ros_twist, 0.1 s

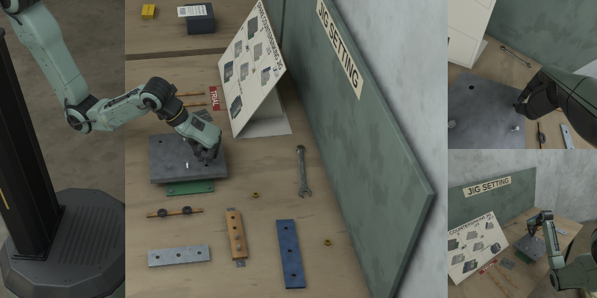R 593 -184 86, 0 0 -100, 99 -14 0, 0, tips 19 43 149, 22 66 151, 8 54 76, -14 52 68. Base. Camera 736 -1307 1223, -6 71 -70, 100 8 0

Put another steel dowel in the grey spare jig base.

twist: {linear: {x: 0.006, y: 0.005, z: 0.003}, angular: {x: 0.00, y: -0.01, z: -0.09}}
gripper: {position: 0.000}
thumb: {thumb_x: 0.000, thumb_y: 0.000, thumb_z: 0.000}
index: {index_x: 0.000, index_y: 0.000, index_z: 0.000}
middle: {middle_x: 0.000, middle_y: 0.000, middle_z: 0.000}
ring: {ring_x: 0.000, ring_y: 0.000, ring_z: 0.000}
cmd_vel: {linear: {x: 0.000, y: 0.000}, angular: {z: 0.00}}
